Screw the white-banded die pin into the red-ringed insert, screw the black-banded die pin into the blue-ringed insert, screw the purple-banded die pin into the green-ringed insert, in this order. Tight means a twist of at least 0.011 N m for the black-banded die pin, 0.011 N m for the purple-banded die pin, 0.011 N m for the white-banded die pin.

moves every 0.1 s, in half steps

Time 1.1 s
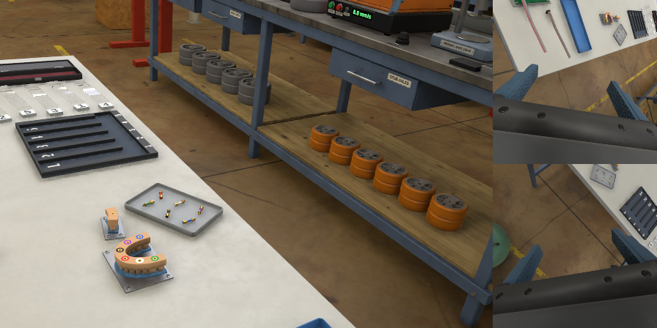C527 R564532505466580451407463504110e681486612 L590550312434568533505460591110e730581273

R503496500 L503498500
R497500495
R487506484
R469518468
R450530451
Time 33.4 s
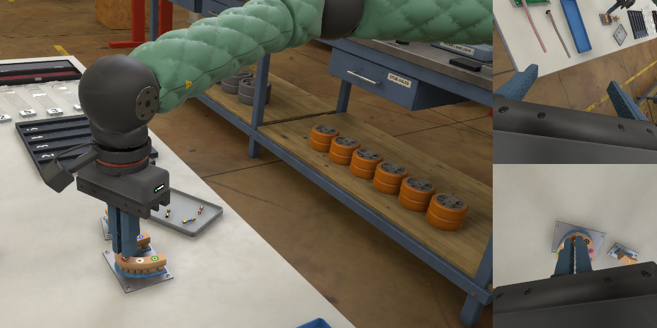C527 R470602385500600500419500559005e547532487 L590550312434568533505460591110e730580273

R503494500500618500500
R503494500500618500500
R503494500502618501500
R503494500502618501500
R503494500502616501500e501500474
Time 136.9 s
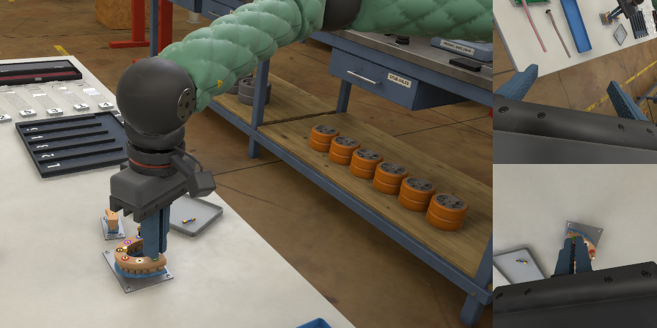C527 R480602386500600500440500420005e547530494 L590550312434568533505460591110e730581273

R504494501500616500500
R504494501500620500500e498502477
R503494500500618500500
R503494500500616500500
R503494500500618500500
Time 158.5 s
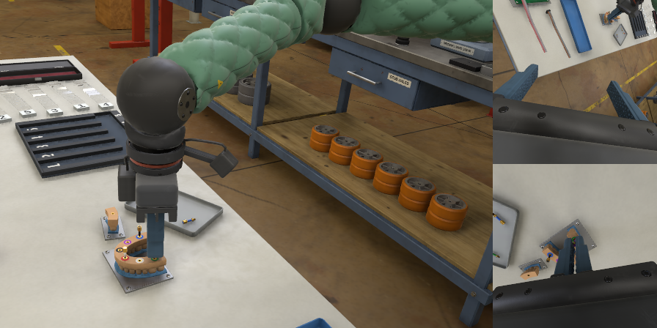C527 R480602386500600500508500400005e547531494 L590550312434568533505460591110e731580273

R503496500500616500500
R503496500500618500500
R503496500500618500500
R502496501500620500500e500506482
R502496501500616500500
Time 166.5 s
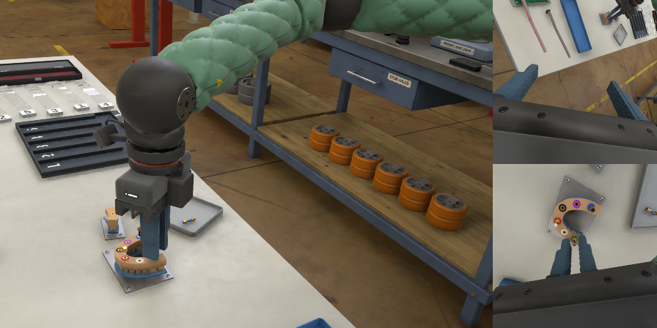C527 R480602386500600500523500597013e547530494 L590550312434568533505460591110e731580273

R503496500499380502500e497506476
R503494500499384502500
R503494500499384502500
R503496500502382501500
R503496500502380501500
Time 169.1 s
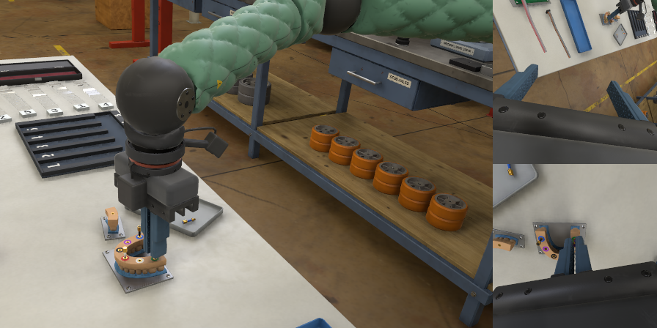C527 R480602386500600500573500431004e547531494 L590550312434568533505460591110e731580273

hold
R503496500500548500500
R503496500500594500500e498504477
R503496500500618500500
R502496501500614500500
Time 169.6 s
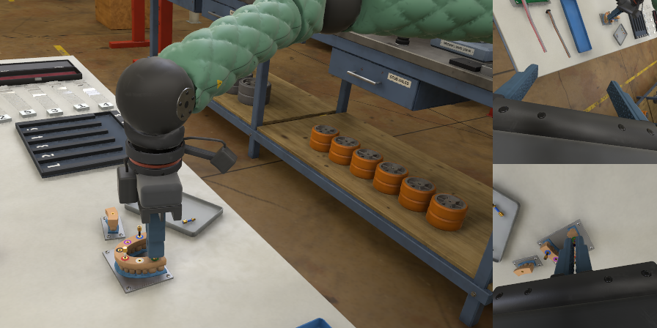C527 R480602386500600500519500402005e547531494 L590550312434568533505460591110e730581273

R502496501500618500500
R502496501500620500500e498504477
R503496500502618501500
R503496500502618501500
R503494500500616500500
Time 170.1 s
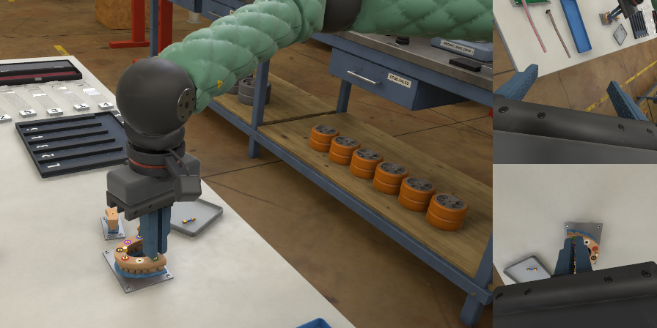C527 R480602386500600500424500435005e547531494 L590550312434568533505460591110e731580273

R502494501500616500500
R503494503500618500500e499502480
R503494503500618503500
R504494501502616501500
R503494500500616500500
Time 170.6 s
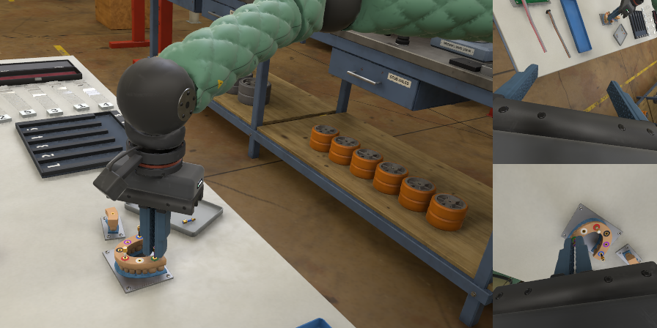C527 R480602386500600500406500533005e547530495 L590550312434568533505460591110e730581273

R503494500500616500500
R504494501500616500500e498502477
R503494503500618500500
R504494501500618500500
R504494501500618500500
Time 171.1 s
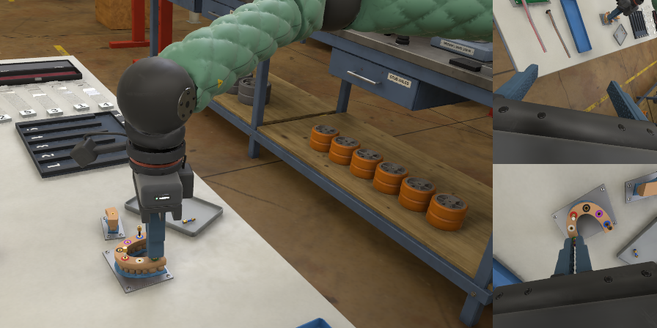C527 R480602386499600499481501598005e547530495 L590550312434568533505460591110e731580273

R503494500501616498500
R503494500501616498500e499500473
R503494500500616500500
R504494501500618500500
R503496503500604500510
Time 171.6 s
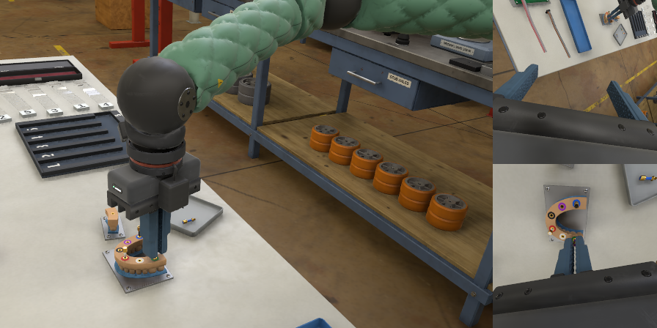C527 R480602386500600499575501566005e547529495 L590550312434568533505460591110e731580273

R503496500500526500508
R503494500500438500500
R503494500500392500500
R503496500502382501500e498506475
R504498501502382501500
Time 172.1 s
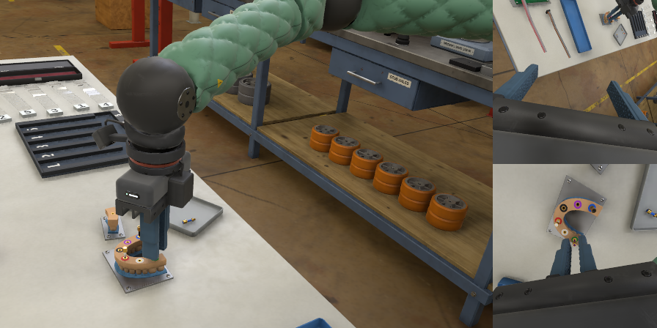C527 R480602386500600500533501595013e547530495 L590550312434568533505460591110e731580273

R503496500500384500500
R502494501500382500500
R503496500500382500500e498506475
R503496500500380500500
R503494500499384502500
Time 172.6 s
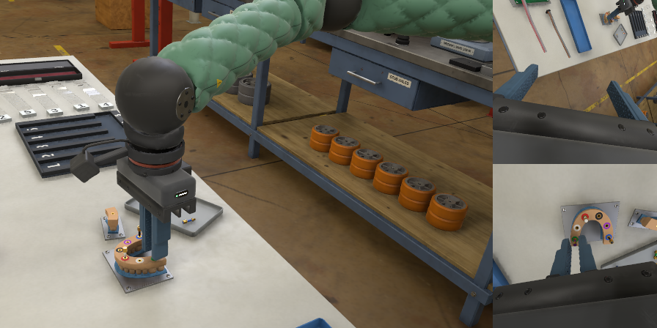C527 R480602386500600500428500569013e547530494 L590550312434568533505460591110e731580273

R503496503499384502500
R503496503500382500500
R503496500500382500500e498508475
R504496498500382500500
R503496500499382502500
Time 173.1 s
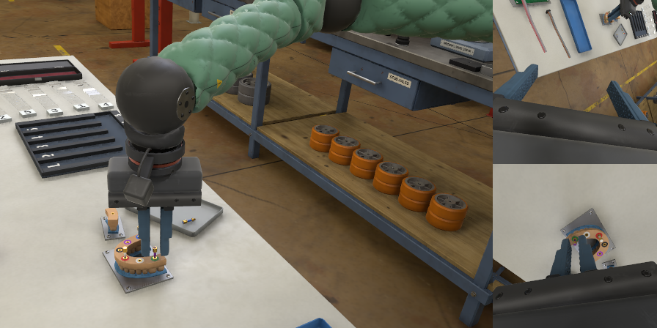C527 R480602386500600500401500483013e547530494 L590550312434568533505460591110e731580273

R503496500499380502500
R502496501500382500500e498504475
R503496500502382501500
R503494500502382501500
R503496500500382500500
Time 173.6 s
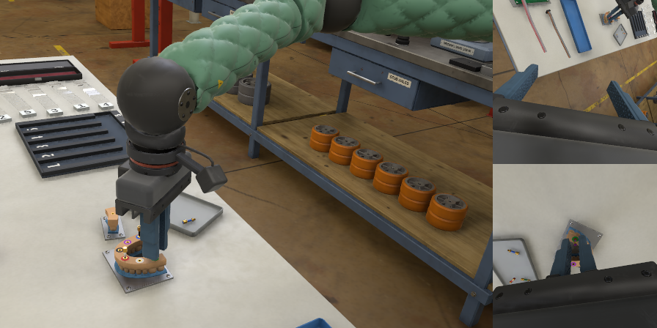C527 R480602386500600500476500403013e547531495 L590550312434568533505460591110e731580273

R503496500500382500500
R503496500500382500497e500504479
R503496500500384500500
R503494500500392500500
R504496501500428500497
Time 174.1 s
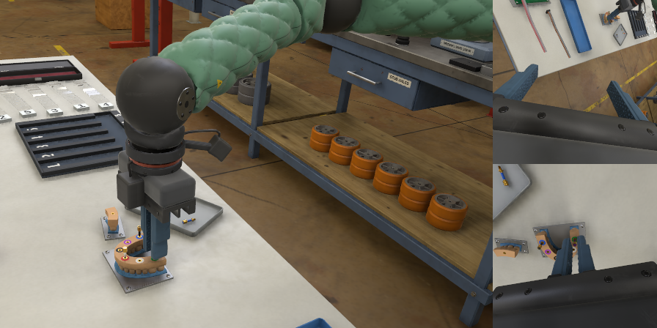C527 R480602386500600500569500427005e547531494 L590550312434568533505460591110e731580273

hold
R503496500500496500497
hold
hold
R503496500499500502506
hold
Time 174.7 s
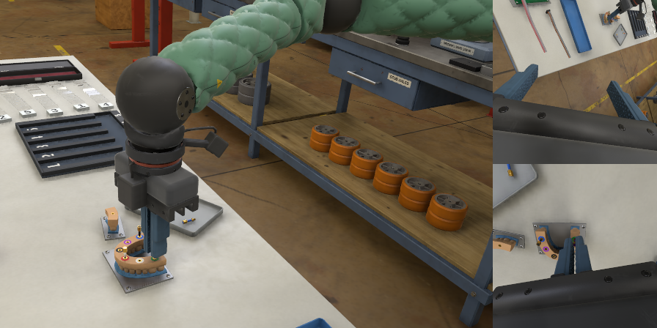C527 R480602386500600500572500431005e547531495 L590550312434568533505460591110e731580273

hold
R503496500500546500500
R503496500500592500500
R503496500500614500500
R502496501500614500500e497502473
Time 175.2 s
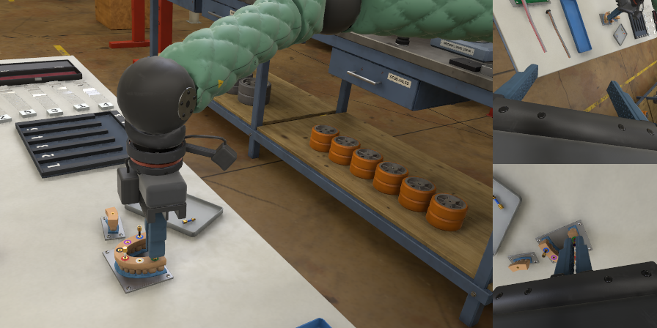C527 R480602386500600499538500407005e547531495 L590550312434568533505460591110e731580273

R502496501500614500500
R502496501500614500500
R502496501500616500500
R502496501500616500500
R503496500500616500500e500500479
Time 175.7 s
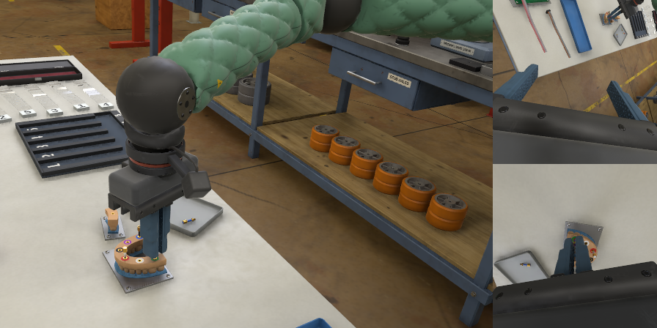C527 R480602386500600500441500419005e547531495 L590550312434568533505460591110e731580273

R503496500500616500500
R503496503500616500500
R503496503500616500500
R503496503500618500500
R504496501503614500500
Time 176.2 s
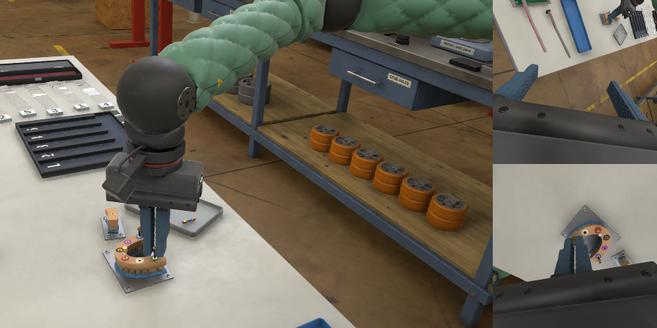C527 R480602386500600499402500520005e547530495 L590550312434568533505460591110e731580273

R504496501501614498500e498506475
R503496500500614500500
R503496503500616500500
R503496503500616500500
R504496501500614500500e498502477
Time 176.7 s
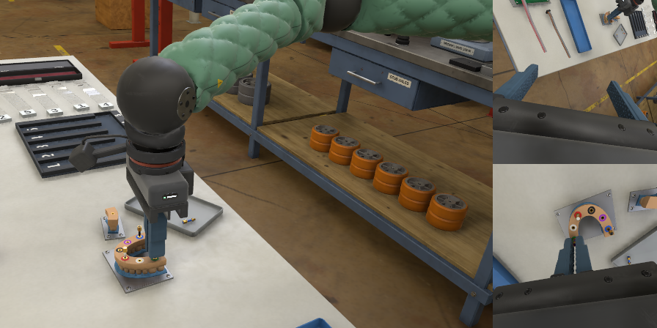C527 R480602386500600499466501594005e547530495 L590550312434568533505460591110e731580273

R503496500501616498500
R503496500501616498500
R502496501500616500500
R502496501500616500500
R504496501500616500500e498502475 Le493504502
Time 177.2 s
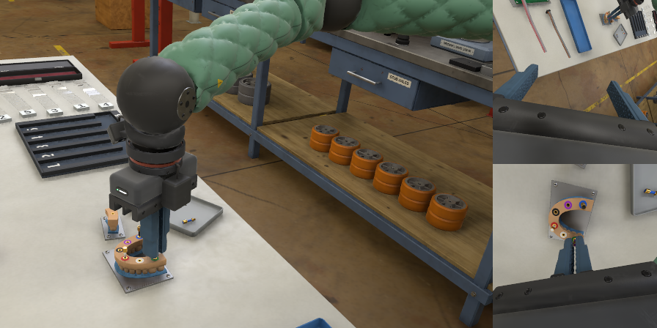C527 R480602386500600499563501577005e547530495 L590550312434568533505460591110e731580273

R504496501501616498500
R503494500501614498500
R503496500500618500500
R503496500500610500500
R503496500500570500500
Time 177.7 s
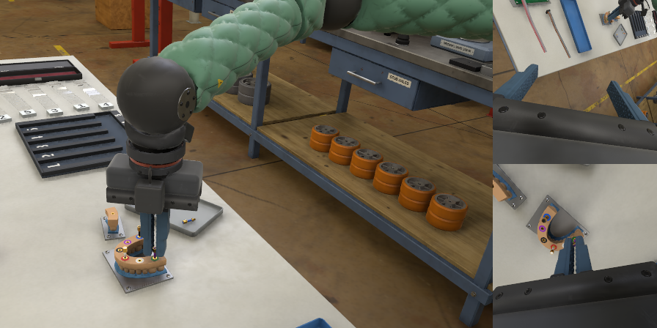C527 R480602386500600500599500486005e547530495 L590550312434568533505460591110e731580273

R503496500500528500510
R503496500500504500509
R503496500500500500500
hold
hold
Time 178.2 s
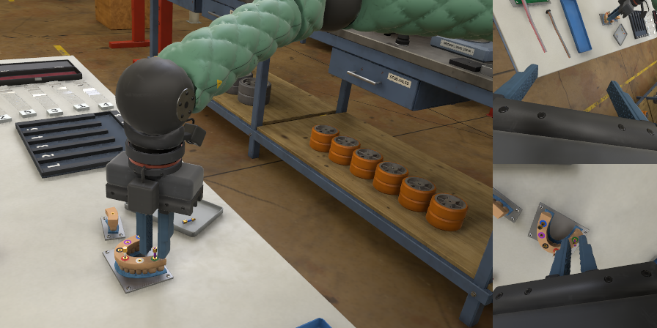C527 R480602386500600500597500474014e547530494 L590550312434568533505460591110e731580273

hold
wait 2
R504482501
R506466502500500503500e497486485
R518444507499496507500
R528432511497490513500
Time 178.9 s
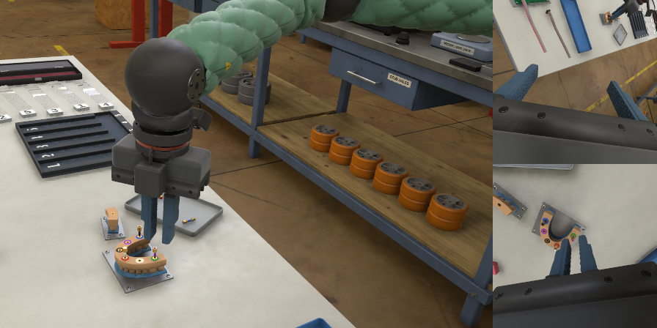C527 R482595387497600499597503476014e547526497 L590550312434568534505460591110e731580273

R531436516496486520500
R532448515493482526540
R534458516494480529540
R534462516494480529540
R537464516495480527523
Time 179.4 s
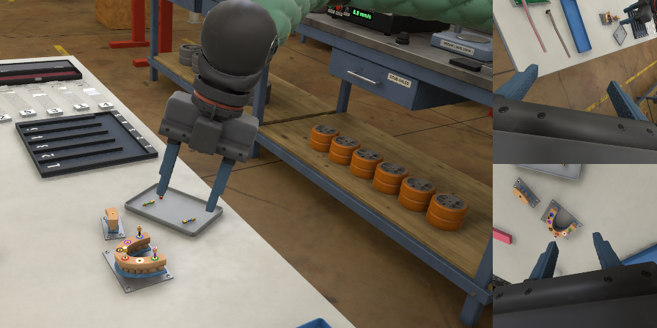C527 R490583391474596492596525492060e550521513 L590550312434568533505460591110e731580273

R541464517493480526500
R544462519492480528500
R549460523492480528500
R559458527495480527500
R565456529493482526500e521494558
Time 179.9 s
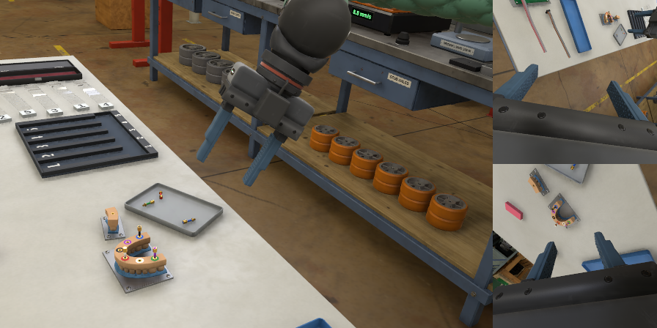C527 R502574397454586480587548506060e555521530 L590550312434568533505460591110e731580273

R566458530496486520500
R563462528497490513500
R547474519
R529484512499498502500
R516490506 L503498500
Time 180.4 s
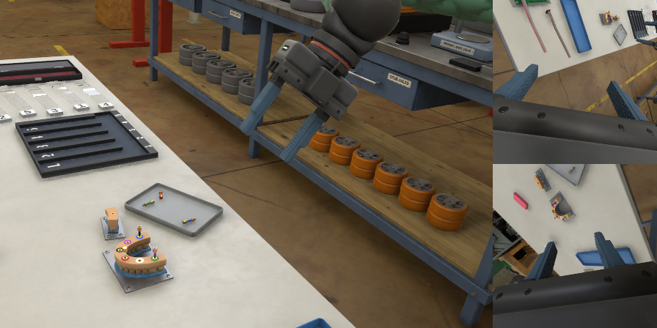C527 R514567402448582475582556510060e560520541 L590550312434568533505460591110e731580273

hold
hold
hold
hold
hold
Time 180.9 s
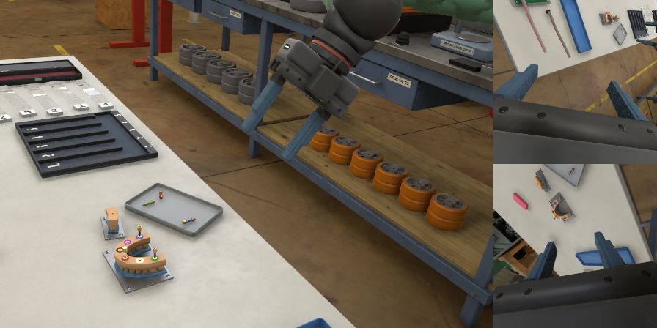C527 R514567403448582475583555510060e560520542 L590550312434568533505460591110e731580273

hold
hold
R503496500
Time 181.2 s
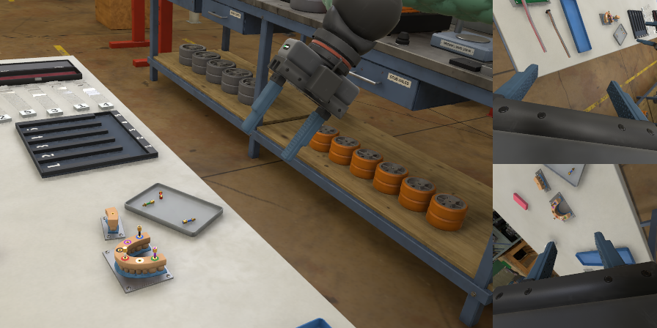C527 R514567403448582475583555510060e560520542 L590550312434568533505460591110e731580273

done
